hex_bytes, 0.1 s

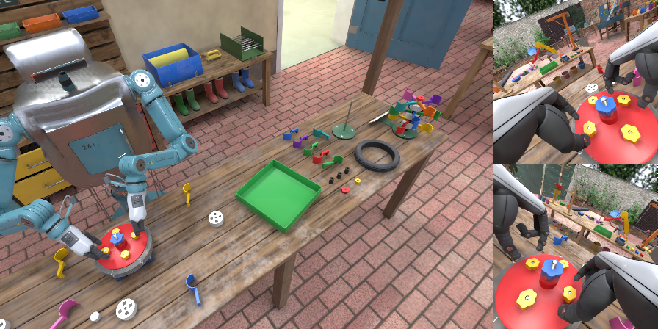R -522 828 418, 22 95 22, 69 0 -73, 35, tips 15 12 124, 15 80 125, 6 44 74. L -422 813 487, -27 95 -13, -45 -1 89, 20, tips 15 -22 125, 15 -71 126, 6 -43 74. Base. Camera 946, -3 72 69, 100 4 0

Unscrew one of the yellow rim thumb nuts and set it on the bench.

7F87F7830800800800C9D80280F8018027D58018008008007F57FC860800800800CEA80C7E58008098157FA800800800800800800
